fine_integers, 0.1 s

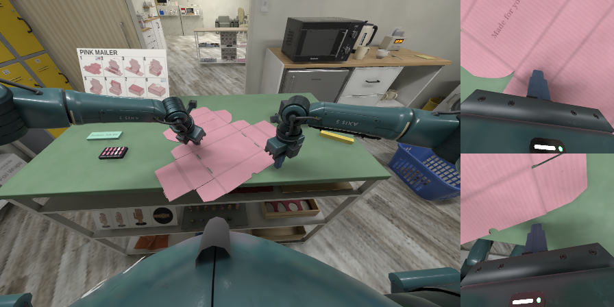R 448 -198 878, 0 0 -100, 42 -91 0, 0. L 587 97 882, 43 -11 -90, -52 -84 -15, 0. Base. Head -4 45. Camera 110 -6 1288, 70 -5 -71, -7 -100 0
44794,-19808,87838,30659,6674,-7,0,58710,9720,88165,-29070,8818,-7047,0,0,0,0,-736,7922

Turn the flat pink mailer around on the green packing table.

44790,-19813,86761,30659,6681,11,0,58730,9794,87248,-29059,8817,-7063,0,-3,8,2,-739,7922
